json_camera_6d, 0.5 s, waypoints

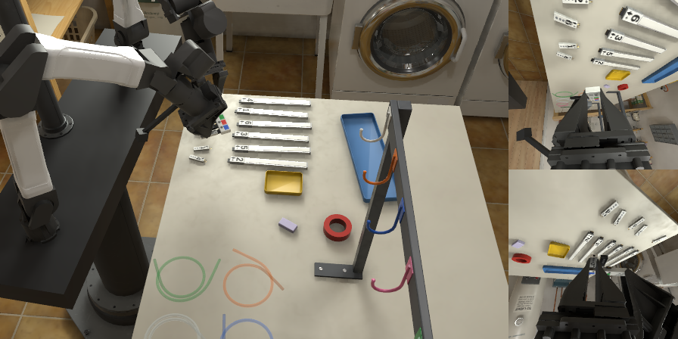R -113 -85 1185, 49 34 80, -35 -77 54, 11. L -97 -158 1238, 27 94 19, 94 -30 18, 23. Camera 961, 0 -66 -75
{"right": {"position": [-0.113, -0.085, 1.185], "rotation": [-0.796, 0.548, 0.257, -0.353, -0.766, 0.537], "gripper": 0.011}, "left": {"position": [-0.097, -0.158, 1.238], "rotation": [-0.227, -0.129, 0.965, 0.936, -0.303, 0.180], "gripper": 0.023}}

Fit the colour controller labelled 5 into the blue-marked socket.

{"right": {"position": [-0.113, -0.083, 1.185], "rotation": [-0.797, 0.547, 0.255, -0.349, -0.763, 0.545], "gripper": 0.026}, "left": {"position": [-0.097, -0.158, 1.239], "rotation": [-0.227, -0.132, 0.965, 0.935, -0.305, 0.179], "gripper": 0.013}}
